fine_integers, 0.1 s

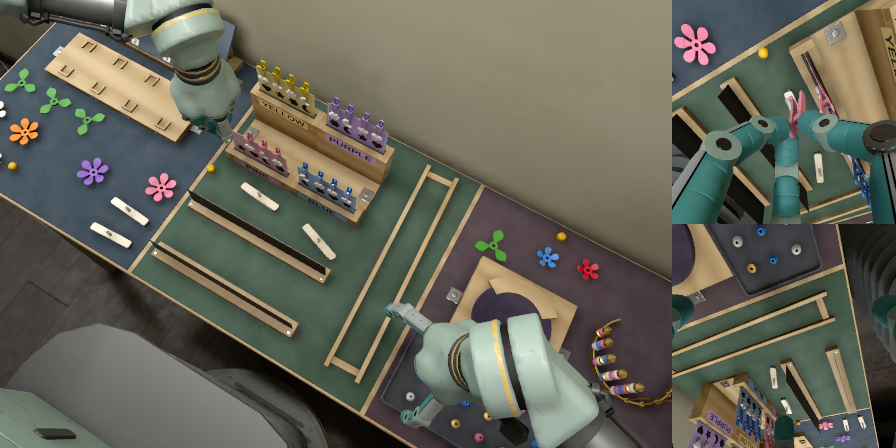R 366 -218 199, 6 17 -98, -62 78 9, 135, tips 0 -76 146, 65 37 147, -65 38 146. L 517 220 167, 0 1 -100, 100 2 0, 4, tips 0 20 145, 4 0 146, -5 -1 145. Base. Camera 224 -139 897, 32 16 -93, 51 -86 3
36582,-21793,19879,-9901,28541,2074,13492,0,-7590,14646,6487,3718,14704,-6544,3805,14633,51743,21984,16714,-21919,-22397,-72,379,0,2011,14474,407,-15,14594,-548,-52,14530,0,0,0

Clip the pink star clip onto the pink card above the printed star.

36555,-21816,19900,-9898,28533,2083,13536,0,-7633,14642,6522,3729,14694,-6557,3811,14639,53935,22024,16581,-21933,-22421,-165,2707,0,-357,13142,-2777,1593,11516,2536,1483,11687,19,-1,-1
